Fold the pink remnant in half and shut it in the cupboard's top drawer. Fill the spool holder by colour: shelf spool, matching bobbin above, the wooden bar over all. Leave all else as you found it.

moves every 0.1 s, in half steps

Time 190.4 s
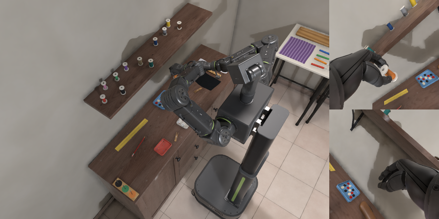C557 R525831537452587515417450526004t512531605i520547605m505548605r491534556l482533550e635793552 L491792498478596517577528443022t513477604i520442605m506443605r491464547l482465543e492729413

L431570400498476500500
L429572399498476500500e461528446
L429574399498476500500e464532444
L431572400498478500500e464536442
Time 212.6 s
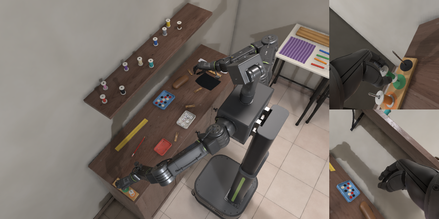C557 R525831536453587515417450526004t512531605i520547605m505548605r491534556l482533550e635793552 L406903378479597494593522530022t513479605i520444606m505444605r492464547l482465543e475806361

L502542499
L502522500
hold
hold
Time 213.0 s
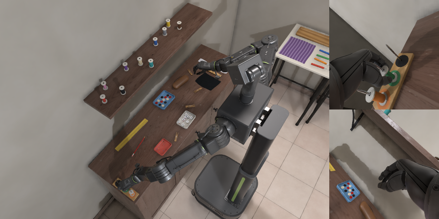C557 R525831536453587515417450526004t512531605i520547605m505548605r491534556l482533550e635793552 L406909378478597494593522530022t513479604i520444606m505444605r492464547l482465543e474810365

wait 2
Lt501492498i499505499m500503499
Lt501500500i500500501m500501500
Lt500501500i500499500m500499500
Lt500502500i500499500m500498500
L502500499t500502500i500498499m500498500
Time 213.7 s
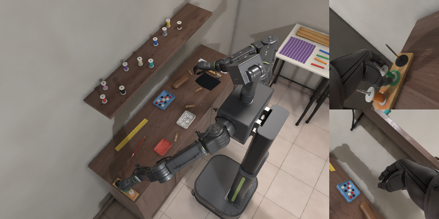C557 R525831536453587515417450526004t512531605i520547605m505548605r491534556l482533550e635793552 L406909378478597494593522530026t513481605i520443606m506443605r492464547l482465543e474810365

Lt500503500i500497500m500497500
Lt500506500i500492500m500493500r500500501l500501503
Lt500504500i500494500r500502505
Ll501502505
